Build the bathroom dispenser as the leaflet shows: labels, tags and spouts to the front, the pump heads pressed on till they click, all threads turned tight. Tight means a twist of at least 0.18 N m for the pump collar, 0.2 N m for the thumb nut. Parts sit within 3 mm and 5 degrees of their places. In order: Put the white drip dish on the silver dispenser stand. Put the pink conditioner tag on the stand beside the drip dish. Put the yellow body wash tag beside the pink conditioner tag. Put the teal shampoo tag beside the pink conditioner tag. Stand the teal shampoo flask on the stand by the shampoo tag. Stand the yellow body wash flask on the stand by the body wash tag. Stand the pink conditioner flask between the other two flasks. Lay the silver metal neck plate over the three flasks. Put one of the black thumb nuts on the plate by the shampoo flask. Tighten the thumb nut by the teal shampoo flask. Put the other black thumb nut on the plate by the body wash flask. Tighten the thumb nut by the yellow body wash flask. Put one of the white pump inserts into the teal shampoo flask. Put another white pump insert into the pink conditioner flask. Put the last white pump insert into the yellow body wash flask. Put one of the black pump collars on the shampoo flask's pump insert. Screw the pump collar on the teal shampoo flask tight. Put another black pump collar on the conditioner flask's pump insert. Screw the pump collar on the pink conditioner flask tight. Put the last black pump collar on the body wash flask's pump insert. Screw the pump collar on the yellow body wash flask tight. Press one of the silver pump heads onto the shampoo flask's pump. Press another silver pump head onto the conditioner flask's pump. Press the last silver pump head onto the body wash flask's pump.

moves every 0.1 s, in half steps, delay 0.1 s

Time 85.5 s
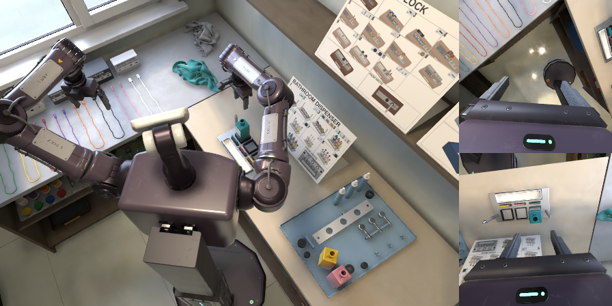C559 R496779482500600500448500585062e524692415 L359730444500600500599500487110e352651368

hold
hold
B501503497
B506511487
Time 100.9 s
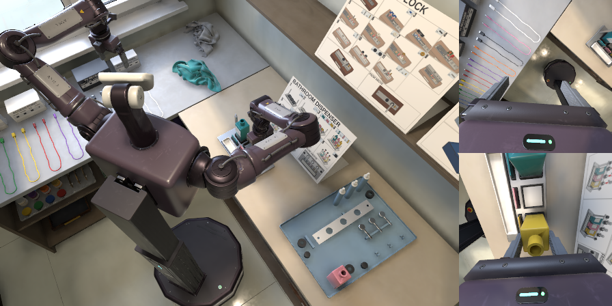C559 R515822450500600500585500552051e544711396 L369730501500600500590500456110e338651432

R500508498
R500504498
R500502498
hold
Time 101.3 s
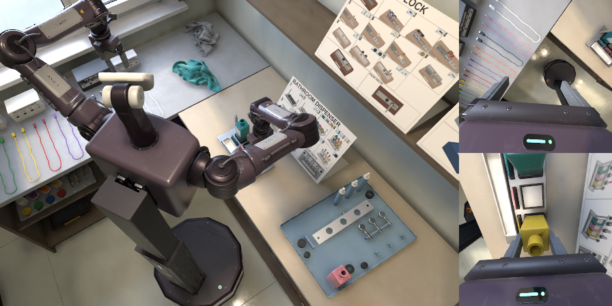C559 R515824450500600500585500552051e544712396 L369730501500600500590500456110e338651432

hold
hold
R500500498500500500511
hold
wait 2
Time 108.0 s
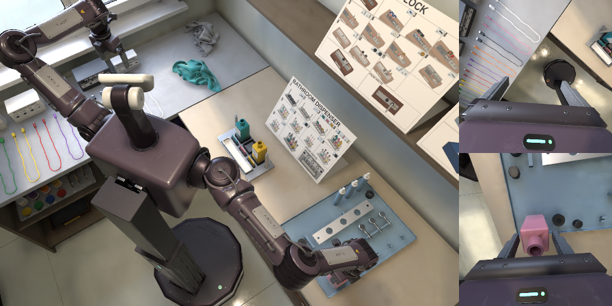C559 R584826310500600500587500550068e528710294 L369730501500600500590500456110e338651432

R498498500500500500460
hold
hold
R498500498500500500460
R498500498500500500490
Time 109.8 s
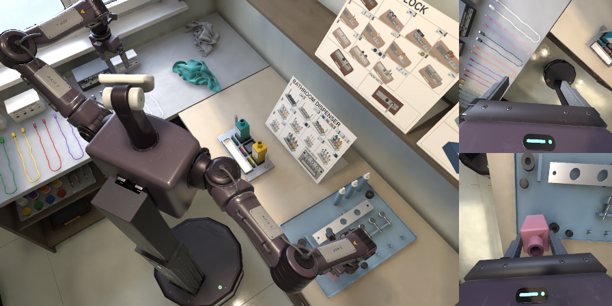C559 R578816322500600500567500574051e525703292 L369730501500600500590500456110e338651433

R442466612500412500500e517490514
R441466610500412502500e523492517
R441466608502412502500e531496525
R441466610502412500500e541500536
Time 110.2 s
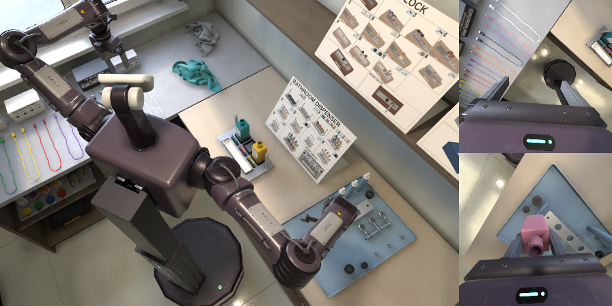C559 R566808347500600500505500600051e530701296 L369730501500600500590500456110e338651432

R441466610500412500500e549506546
R441466610500412500500e553514555
R441466608500414500500
R441466608500414500500
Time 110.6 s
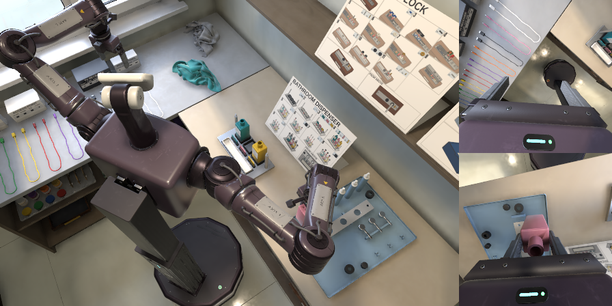C559 R553801372500600500440501580051e542703307 L369730501500600500590500456110e338651432

R441466608500412502500
R441466610500412502500
R441466610502416500500
R441466610502422500500
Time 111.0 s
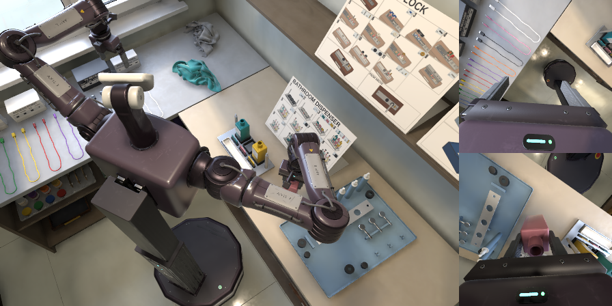C559 R541793397500600500403500524051e554706331 L369730501500600500590500456110e338651432

R441468610500430500500e526502633
R439472609500440500500e512482640 Le504500501
R438476611500450500500e497458643
R439478609502460500500e477440640
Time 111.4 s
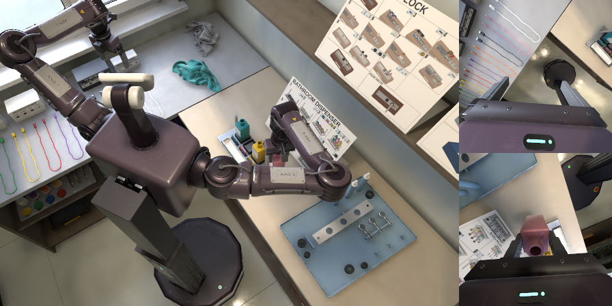C559 R528787422500600500404500473051e557702362 L369730501500600500590500456110e338650432

R438480611502472500500e462428631
R441482610502480500500e442430629
R441488610502486500500e432448620
R443502606502488500500
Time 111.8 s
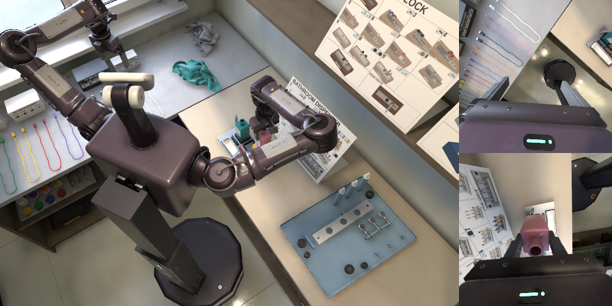C559 R515783448500600500411500453051e546688390 L369730501500600500590500456110e338651432

R453542590502490500500
R465582566502494500500
R482602533
R496604507
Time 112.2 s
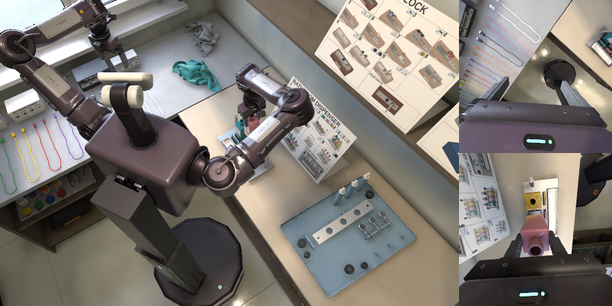C559 R505795467500600500415500448051e535696407 L369730502500600500590500456110e338651432

R501584494502500500500
R502560492
R501538494
R499522496
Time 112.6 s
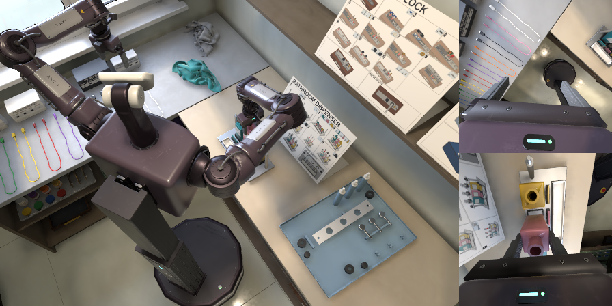C559 R505812467500600500415500448051e533705409 L369730501500600500590500456110e338651432

R499512496
R501508496
hold
hold
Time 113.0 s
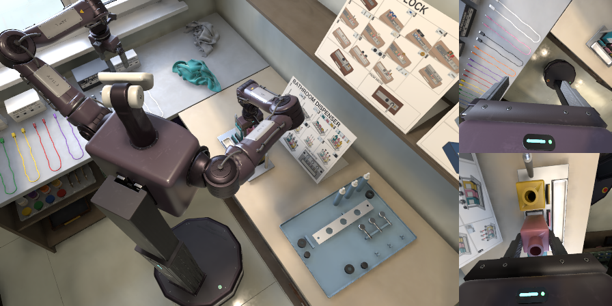C559 R505815467500600500415500448051e533706409 L369730501500600500590500456110e338651432

hold
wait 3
R503498497
R505498495
hold
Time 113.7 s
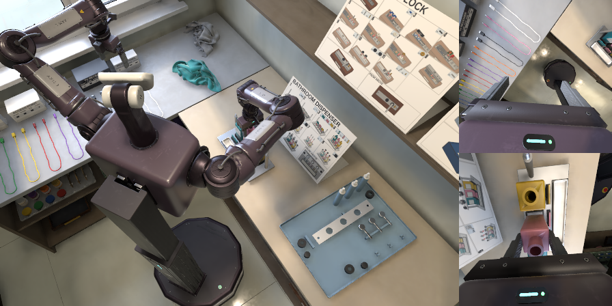C559 R505815467500600500415500448051e533706409 L369730501500600500590500456110e338651432

hold
hold
hold
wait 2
R501508496
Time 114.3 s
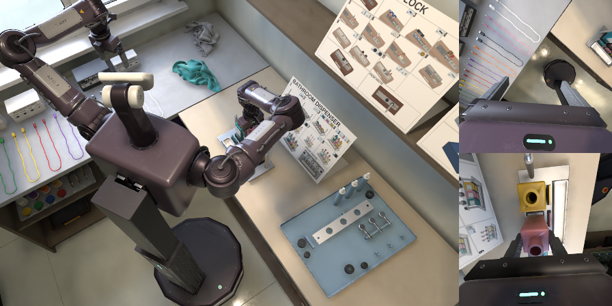C559 R506815466500600500415500448051e533706409 L369730501500600500590500456110e338651432

R501516494500498500500
R501516494
R501512496
R501508496
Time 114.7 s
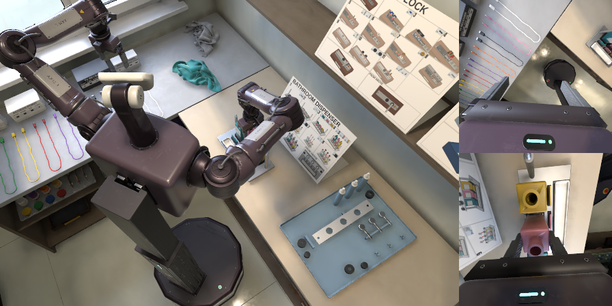C559 R506818466500600500415500447051e533708409 L369730501500600500590500456110e338651432

R500504498
hold
hold
R501498496
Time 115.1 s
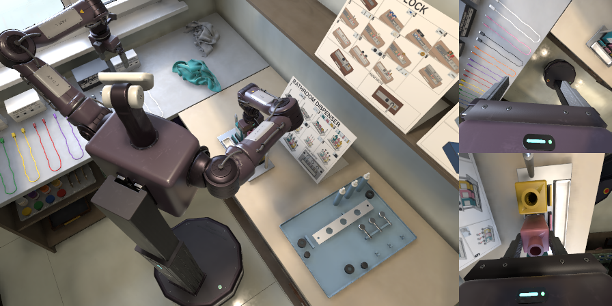C559 R505819466500600500415500447051e532709410 L369730501500600500590500456110e338651432

hold
R501500496
R500508498
R500516498
R501516496
R501512496
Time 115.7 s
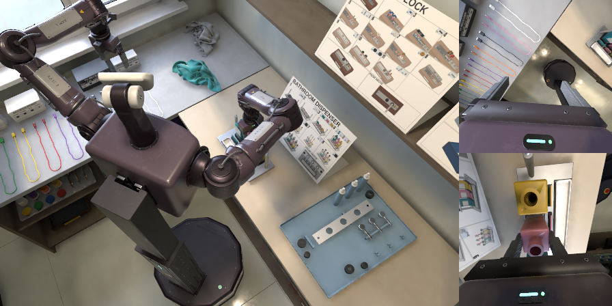C559 R506822466500600500415500447051e532710410 L369730501500600500590500456110e338651432

R500508498
R500504498
hold
hold
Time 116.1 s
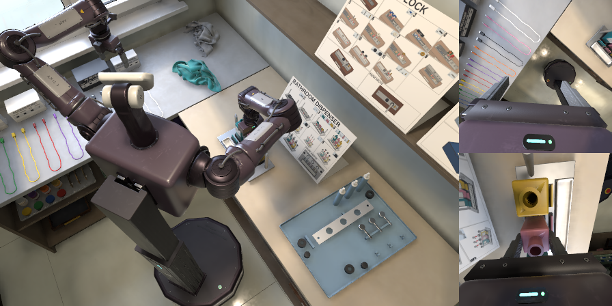C559 R506824466500600500415500447051e531711410 L369730501500600500590500456110e338651432

R501500496500500500511
hold
hold
hold
R500500498
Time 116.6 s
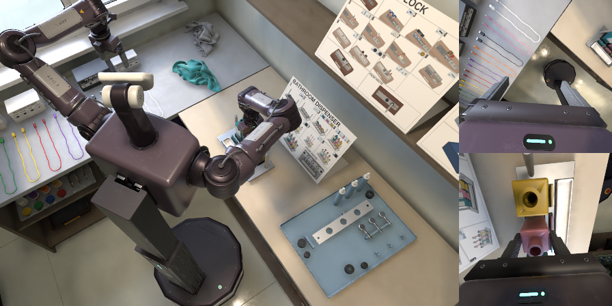C559 R506824466500600500415500447062e531711410 L369730501500600500590500456110e338651432

hold
hold
hold
R501482496
R504460493500500500496
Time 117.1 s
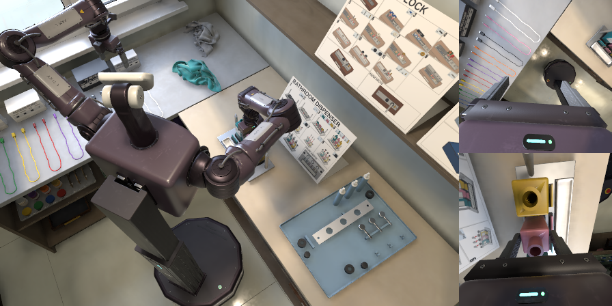C559 R505822466500600500415500447062e532710410 L369730501500600500590500456110e338651432

R524440477500502500500
R545430453500506500500
R569438431502514500500
R585458415500524500500
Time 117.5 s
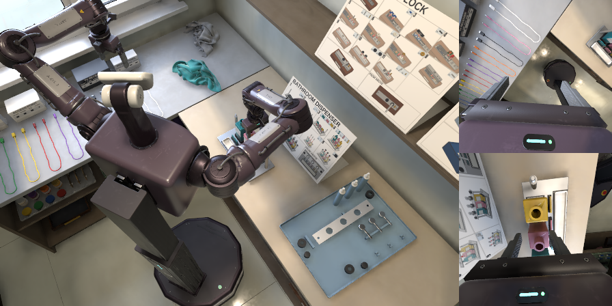C559 R515809457500600501412501452058e543701398 L369730501500600500590500456110e338651432

R590484408500534500500
R590506408500540498500
R590520410500544498500
R590526410500548498500
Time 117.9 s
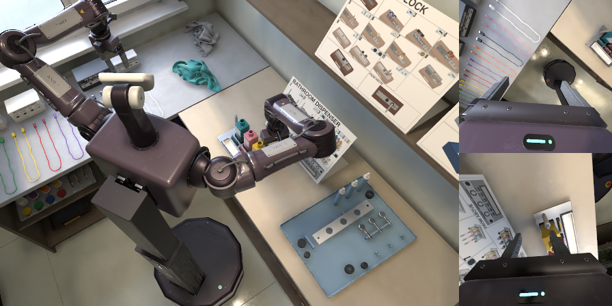C559 R535809437501600501402502480058e554702375 L369730501500600500590500456110e338651432

R590526410500548498500
R588526409502546498500
R590526408502546498500
R590526408502548498500
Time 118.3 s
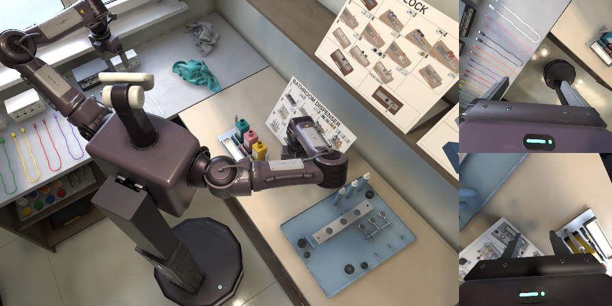C559 R555815416503600502401503517058e558705353 L369730501500600500590500456110e338651432

R590526411502548498500
R588526411502546498500
R588526411504546499500
R588526409504548499500
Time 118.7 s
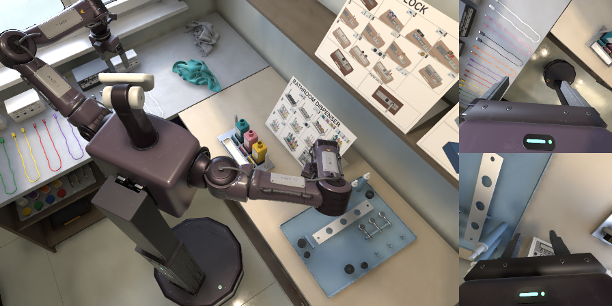C559 R574821396504600503414502552058e555707336 L369730501500600500590500456110e338651432

R590524411502548498500
R588524411502546498500
R582524416504544499500
R574524426504538499500
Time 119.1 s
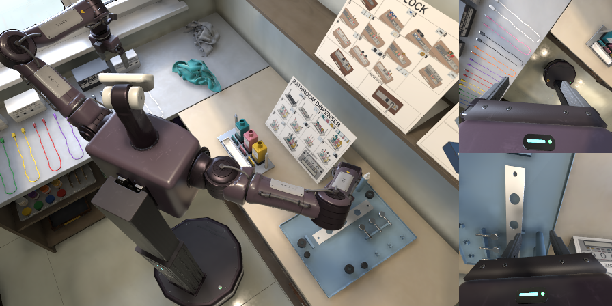C559 R594827376505600503439501579058e554709330 L369730501500600500590500456110e338651432

R548530449502526500500
R522534474500514500500
R508528492
R500520498
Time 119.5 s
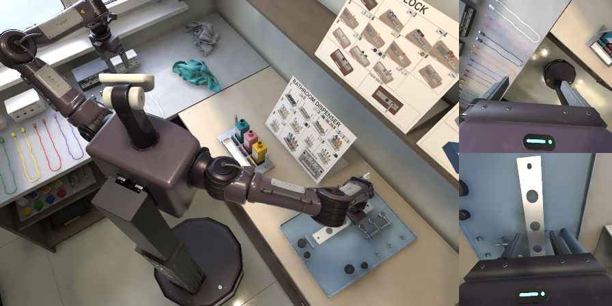C559 R602834369505600504449500586058e555711334 L370730501500600500590500456110e338651432

R496512499500500498500
R496504499
R498500498
hold
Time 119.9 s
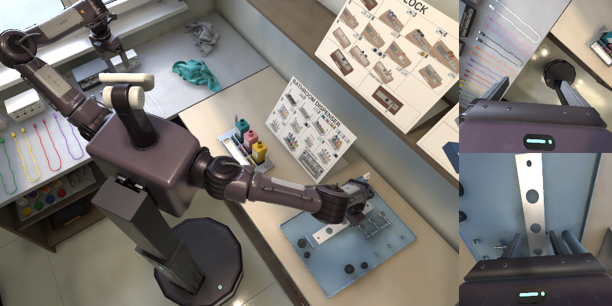C559 R601836368506600504450500586058e555712335 L369730501500600500590500456110e338651432

R498498500
hold
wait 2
R496498499
R496496501
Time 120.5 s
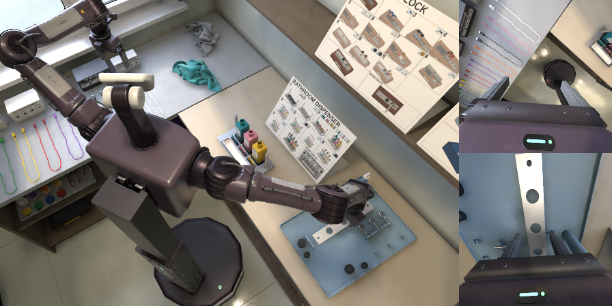C559 R601836369506600504449500586058e555712335 L369730501500600500590500456110e338651432

hold
hold
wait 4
R498512500
R498528500
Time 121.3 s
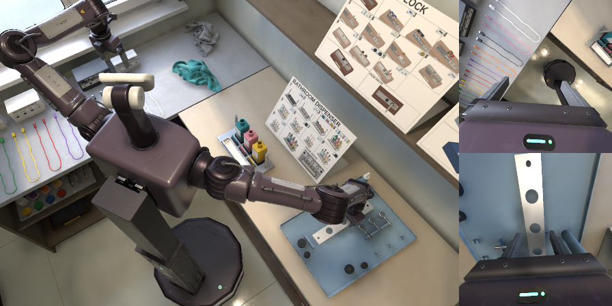C559 R601837369506600504450500586058e555712336 L369730501500600500590500456110e338651432

R498534498
R500532500
R500524500
R498516500
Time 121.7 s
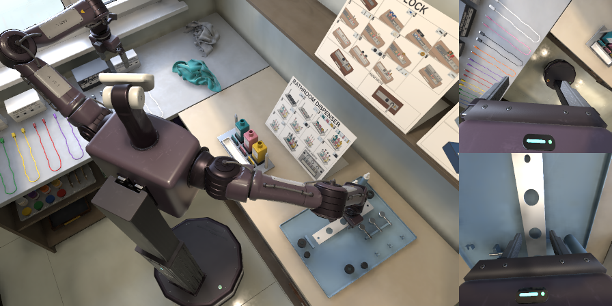C559 R601844369506600504449500586058e556716341 L369730501500600500590500456110e338651432

R498508498
R498504500
hold
hold
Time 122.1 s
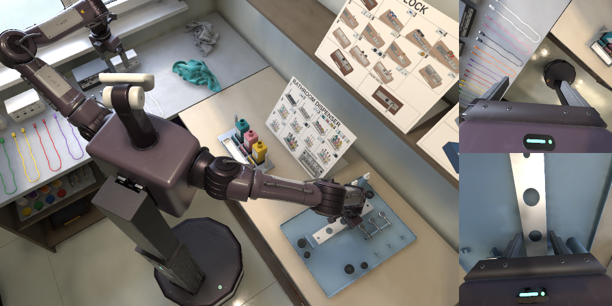C559 R601846369506600504449500586058e556718342 L369730501500600500590500456110e338651432

R498498500500500500460
R498498500500500500460
R498496498500500500460
hold
hold
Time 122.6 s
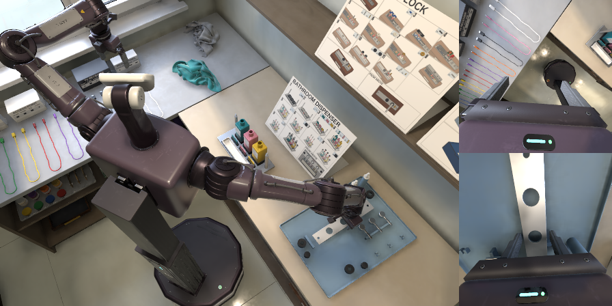C559 R601846369506600504449500586048e556717342 L369730501500600500590500456110e338651432

R498498500500500500460
R498498500500500500490
R498498500500500500490
R498498500500500500490
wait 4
R498482500
R498462500
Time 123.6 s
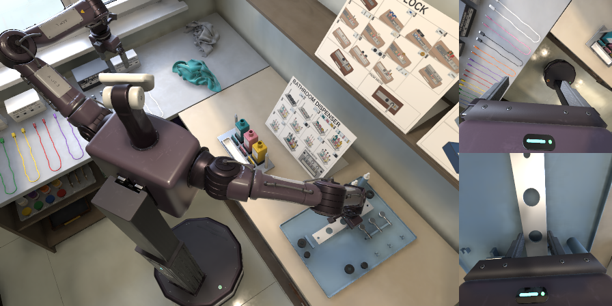C559 R601845369506600503449500586048e556717341 L369730501500600500590500456110e338651432

R493430505
R486400509
R478384516
R470380524
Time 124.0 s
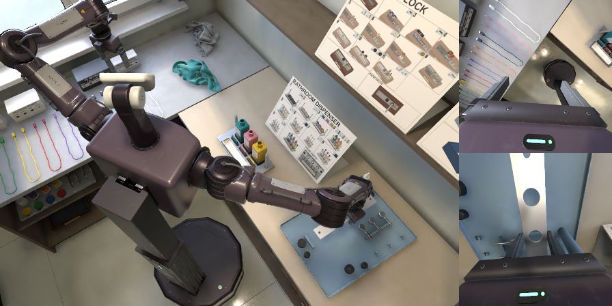C559 R599826371506600504450500586048e553709328 L370730501500600500590500456110e338651432

R464384533500502500500
R456390541500508502500
R442408557500516502500
R427430570500526502500
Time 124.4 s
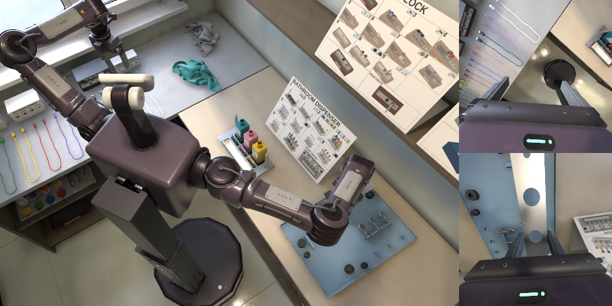C559 R590802381506600504455499589047e550706320 L369730501500600500590500456110e338651432

R417460580499536504500
R409484586501542504500
R408498588502542502500
R409502586502544502500
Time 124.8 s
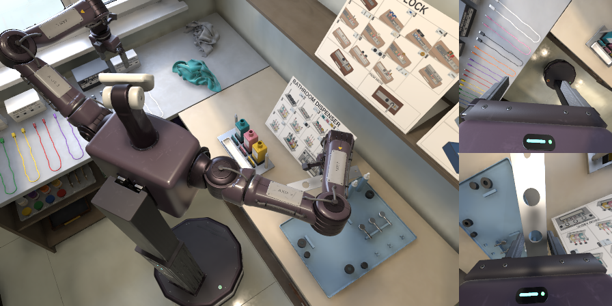C559 R571797400505600502484499599047e554706330 L369730501500600500590500456110e338651432

R407504586501546504500
R407504586501544504500e517500596
R409504584502544502500e510498601
R411504585502546502500
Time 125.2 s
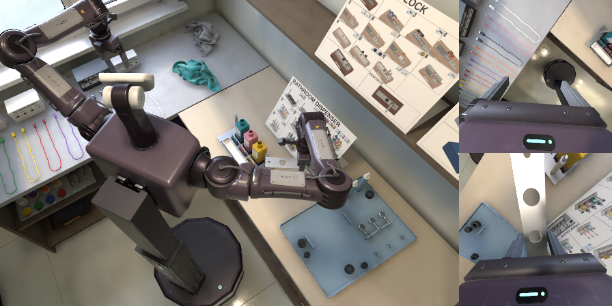C559 R551799420504600502519498598047e558706350 L369730501500600500590500456110e338651432

R409504584502546502500
R409504586502544502500
R409504586501544504500e474500617
R409504584499546504500e464490615
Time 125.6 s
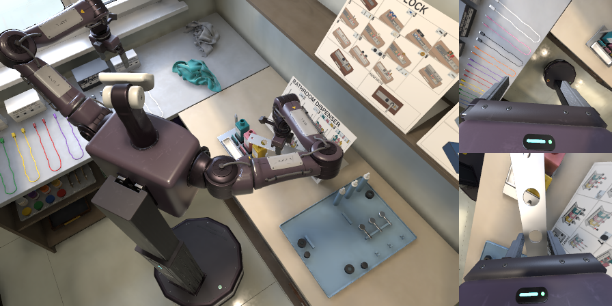C559 R531801440502600501552498586047e555708374 L369730501500600500590500456110e338651432

R411502585500546502500e451488616
R412504583500544502500e443500606
R417502578502540502500e440508593
R428506564502536502500e441502581
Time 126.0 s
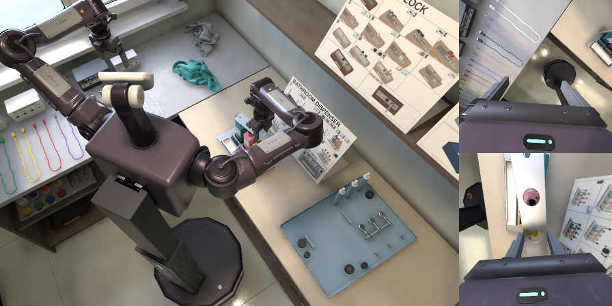C559 R512802459500600499577500563047e543708398 L369730501500600500590500456110e338650432

R453514545502524500500e452500557
R477524521500512500500
R492522506502506500500
R500516498502502500500
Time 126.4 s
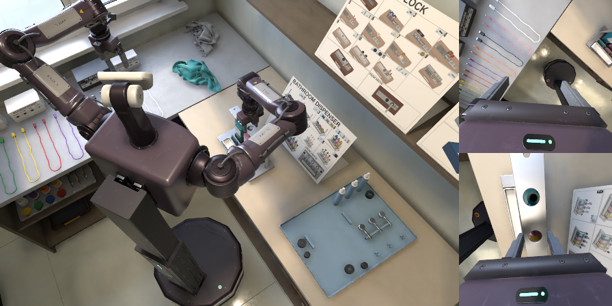C559 R505807467500600500585500553048e536709406 L369730501500600500590500456110e338650432

R503510495
R501504496
R498500498
hold
